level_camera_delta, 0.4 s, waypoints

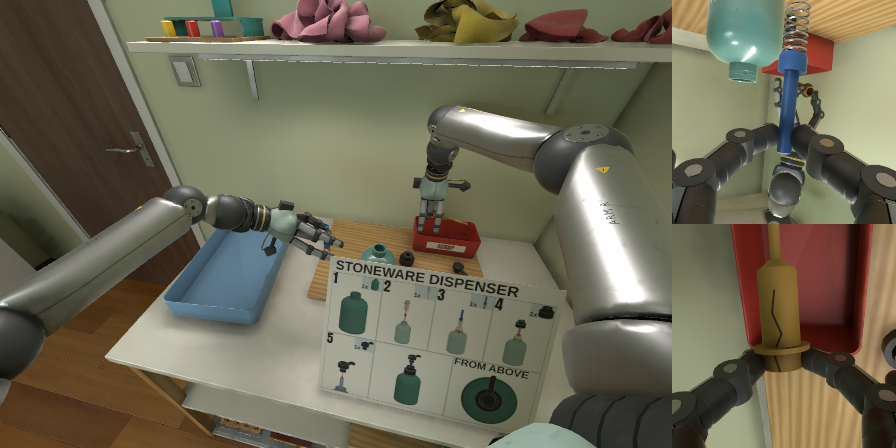R 298 468 670, 12 97 22, -19 24 -95, 20, tips 0 -20 145, 23 78 145, 0 17 146, -23 78 145. L -30 404 491, 86 43 28, -31 1 95, 5, tips 0 13 144, 23 -78 145, 0 -9 146, -23 -82 144. Base. Head -20 38. Camera 624, 0 62 79, 100 0 0

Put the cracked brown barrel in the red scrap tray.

R501516500493501504485t500507498i500499500m500489497r500499500 L500500500500500500495t500492497i500500500m500513495r500500500 B500500500 E501500
